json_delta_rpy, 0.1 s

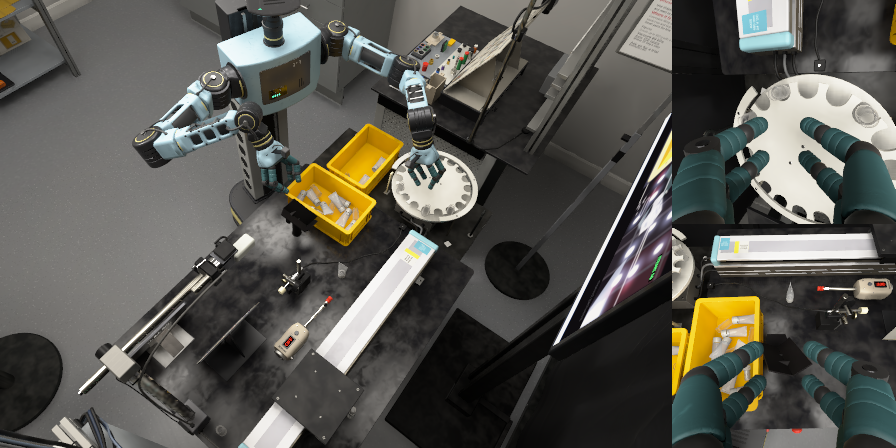R 467 -230 1065, 55 15 -82, 26 -97 0, 36, tips 19 -26 131, 19 26 131, -19 26 131, -19 -26 131. L 659 172 988, 40 4 -92, -89 -23 -40, 29, tips 19 22 131, 19 -23 131, -19 -22 131, -19 23 131. Base. Camera 1145 -636 2110, -39 35 -85, 60 80 5

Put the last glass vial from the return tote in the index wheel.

{"left": {"position": {"x": -6.8, "y": -2.3, "z": -1.1}, "rotation": {"roll": 2.1, "pitch": 0.9, "yaw": -4.2}, "grip": 0.25}}
